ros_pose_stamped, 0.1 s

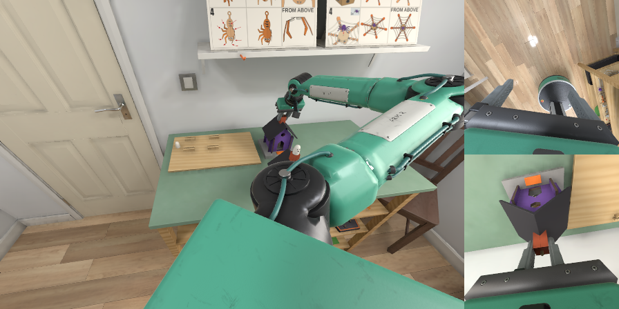R 195 -862 196, 24 -35 -91, 83 56 0, 25. L 598 343 321, 0 0 -100, 0 -100 0, 110. Base. Head -64 41. Camera 89 -77 620, 33 -68 -66, -90 -44 0
right_pose: {position: {x: 0.1950, y: -0.8625, z: 0.1965}, orientation: {x: 0.458, y: 0.862, z: -0.101, w: 0.192}}
right_gripper: {position: 0.0254}
left_pose: {position: {x: 0.5979, y: 0.3431, z: 0.3208}, orientation: {x: 1.000, y: 0.000, z: -0.001, w: 0.000}}
left_gripper: {position: 0.1100}
base: {forward: 0.0000, left: 0.0000, turn_left: 0.000}
head: {pan: -1.120, tilt: 0.721}

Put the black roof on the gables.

right_pose: {position: {x: 0.1959, y: -0.8629, z: 0.1901}, orientation: {x: 0.458, y: 0.862, z: -0.101, w: 0.191}}
right_gripper: {position: 0.0454}
left_pose: {position: {x: 0.5978, y: 0.3431, z: 0.3209}, orientation: {x: 1.000, y: 0.000, z: -0.001, w: 0.001}}
